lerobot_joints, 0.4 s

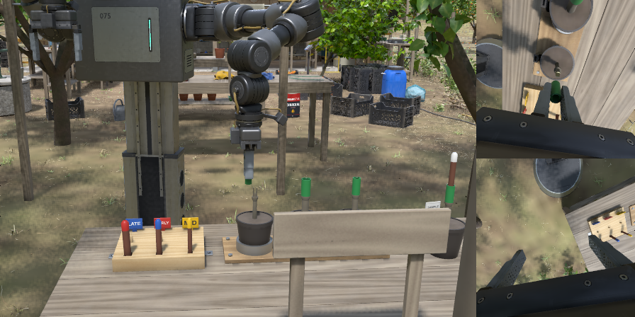R joints 145 15 -118 130 -47 34 -156, 369 -115 487, 0 0 -100, 0 100 0, 110. L joints 96 53 -116 96 -69 1 54, 502 427 217, 0 0 -100, 98 21 0, 17. Torso joints 890. Base. Camera 1736 555 588, -96 -12 -26, -13 99 0
{"right_j1.pos": 145.5, "right_j2.pos": 15.4, "right_j3.pos": -118.5, "right_j4.pos": 129.6, "right_j5.pos": -46.8, "right_j6.pos": 34.3, "right_j7.pos": -156.1, "right_grip.pos": 100, "left_j1.pos": 95.7, "left_j2.pos": 53.2, "left_j3.pos": -115.5, "left_j4.pos": 96.2, "left_j5.pos": -68.8, "left_j6.pos": 1.2, "left_j7.pos": 54.3, "left_grip.pos": 15, "t1.pos": 889.5, "forward.pos": 0.0, "left.pos": 0.0, "turn_left.pos": 0.0}

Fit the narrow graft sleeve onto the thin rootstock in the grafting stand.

{"right_j1.pos": 145.3, "right_j2.pos": 15.4, "right_j3.pos": -118.5, "right_j4.pos": 129.7, "right_j5.pos": -46.7, "right_j6.pos": 34.0, "right_j7.pos": -155.9, "right_grip.pos": 100, "left_j1.pos": 95.6, "left_j2.pos": 54.6, "left_j3.pos": -116.5, "left_j4.pos": 94.8, "left_j5.pos": -68.0, "left_j6.pos": 1.3, "left_j7.pos": 51.6, "left_grip.pos": 12, "t1.pos": 890.9, "forward.pos": -0.2, "left.pos": 0.0, "turn_left.pos": 0.0}
